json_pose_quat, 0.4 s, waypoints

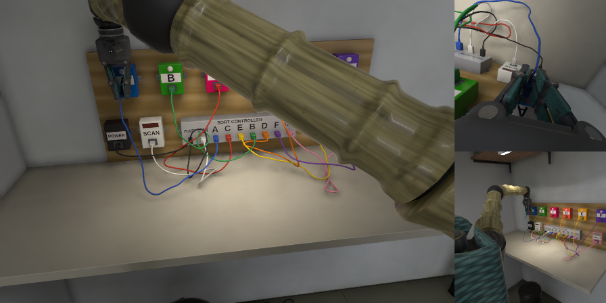R 746 -864 274, 1 -5 -100, 98 19 0, 16. Base. Camera 386 39 527, 6 -89 -44, -100 -6 -3
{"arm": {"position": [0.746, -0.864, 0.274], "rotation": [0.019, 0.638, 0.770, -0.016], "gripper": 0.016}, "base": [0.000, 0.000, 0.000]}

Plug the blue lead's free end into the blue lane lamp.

{"arm": {"position": [0.746, -0.868, 0.274], "rotation": [0.018, 0.638, 0.769, -0.016], "gripper": 0.000}, "base": [0.000, 0.000, -0.001]}
